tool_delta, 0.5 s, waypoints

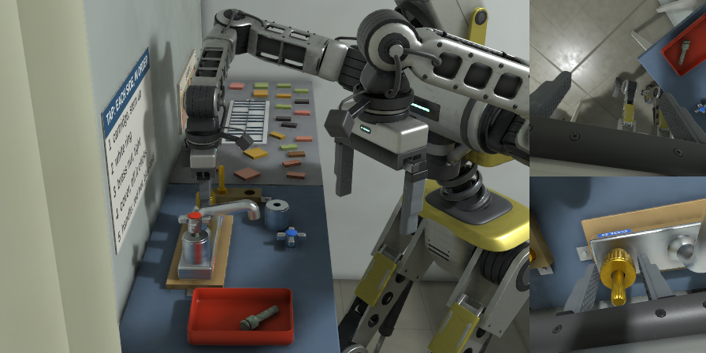R -118 654 1252, 0 100 0, 3 0 -100, 49. L 139 411 773, 0 100 0, -56 0 83, 110. Base. Camera 728, 0 43 90, 100 0 0

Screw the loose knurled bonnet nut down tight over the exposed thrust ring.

R500500500501500374500 L499500500 B499500500
